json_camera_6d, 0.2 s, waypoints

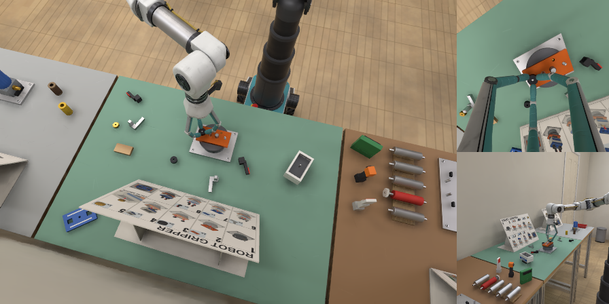R -88 -72 893, -2 39 92, 30 88 -36, 18, tips 0 -16 200, 13 8 199, -13 9 200. Base. Camera 875, 2 -39 -92
{"arm": {"position": [-0.088, -0.072, 0.893], "rotation": [0.952, -0.272, 0.138, 0.305, 0.880, -0.365], "gripper": 0.018, "thumb": [0.000, -0.016, 0.200], "index": [0.013, 0.008, 0.199], "middle": [-0.013, 0.009, 0.200]}, "base": [0.000, 0.000, 0.000]}

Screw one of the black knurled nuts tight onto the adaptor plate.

{"arm": {"position": [-0.089, -0.073, 0.894], "rotation": [0.935, 0.334, -0.120, -0.354, 0.858, -0.371], "gripper": 0.004, "thumb": [0.000, -0.006, 0.197], "index": [0.006, 0.003, 0.196], "middle": [-0.005, -0.003, 0.196]}, "base": [0.000, 0.000, 0.000]}
